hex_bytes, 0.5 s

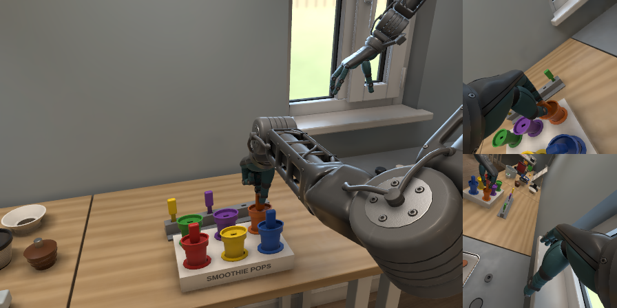R 386 275 1121, 0 100 0, -100 0 0, 96, tips 15 -12 123, 21 106 124, 4 106 125, -13 107 122. L 53 428 727, -3 100 0, 28 1 -96, 2, tips 17 -34 125, 16 -58 126, 6 -45 64, -10 -42 57. Base. Camera 568, -1 40 92, 100 4 0

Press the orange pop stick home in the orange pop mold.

800800800800800800000800800800800800800800800800800800800800800800800800800D337EB8747F87F27687F680181D84E800810854800800800
